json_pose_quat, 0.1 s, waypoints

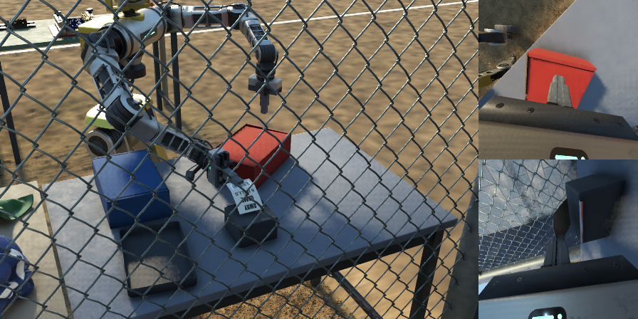R 563 -352 126, 85 -52 -8, -6 6 -100, 0. L 509 83 174, 0 0 -100, 99 -16 0, 0. Base. Camera 1006 -1621 926, -29 83 -47, 94 33 0
{"right": {"position": [0.563, -0.352, 0.126], "rotation": [0.338, -0.354, 0.645, -0.586], "gripper": 0.000}, "left": {"position": [0.509, 0.083, 0.174], "rotation": [0.001, -0.763, -0.647, 0.001], "gripper": 0.000}, "base": [0.000, 0.000, 0.000]}

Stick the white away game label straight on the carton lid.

{"right": {"position": [0.562, -0.345, 0.146], "rotation": [0.347, -0.354, 0.618, -0.610]}, "left": {"position": [0.508, 0.082, 0.174]}, "base": [-0.001, 0.000, 0.000]}
